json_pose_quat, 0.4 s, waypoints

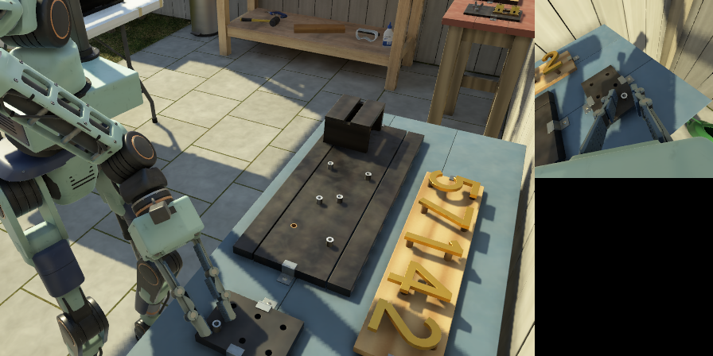R 587 -117 31, 76 -16 -63, -20 -98 0, 32. Base. Camera 940 -419 633, -51 62 -60, 78 63 0
{"arm": {"position": [0.587, -0.117, 0.031], "rotation": [0.045, 0.897, -0.092, 0.430], "gripper": 0.032}, "base": [0.000, 0.000, 0.000]}

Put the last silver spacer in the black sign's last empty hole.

{"arm": {"gripper": 0.001}}
